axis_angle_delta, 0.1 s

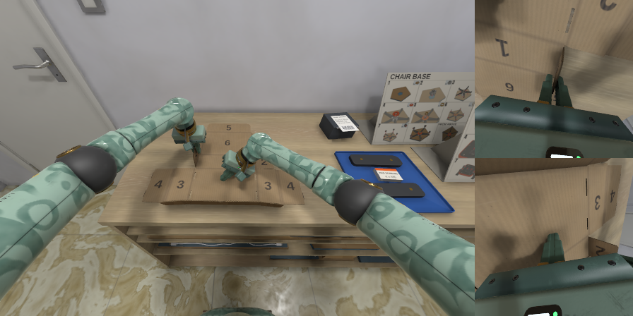R 560 51 15, 1 59 -81, 1 81 59, 0. L 668 166 55, 16 -6 -98, 2 100 -6, 8. Base. Head 0 48. Camera 161 -1 565, 67 0 -74, 0 -100 0

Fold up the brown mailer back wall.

right position: -0.2 -0.1 -1.5; rotation: -0.97 0.26 -0.01 1.3
left position: 0.5 0.1 -0.2; rotation: 0.92 -0.34 0.17 2.9; gripper: 0.3
base: 0.0 0.0 0.0
